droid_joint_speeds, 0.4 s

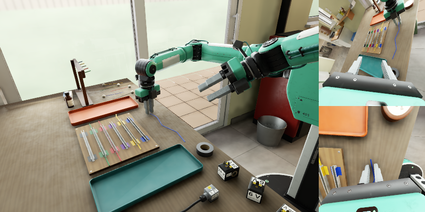R joints 79 86 -79 98 89 -90 -83, 485 -594 17, 0 1 -100, -100 -7 0, 14. L joints 128 -3 -106 107 -124 44 35, 493 -258 219, 59 -61 -54, -69 -3 -72, 60. Torso joints 494. Camera 949 102 476, -53 -71 -46, -78 62 -5

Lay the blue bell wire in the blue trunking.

[-0.03, 0.00, -0.01, 0.00, -0.01, 0.04, 0.00, 0.87, 0.00, 0.00, 0.00, 0.00, 0.00, 0.00, 0.00, 0.46, 0.000]
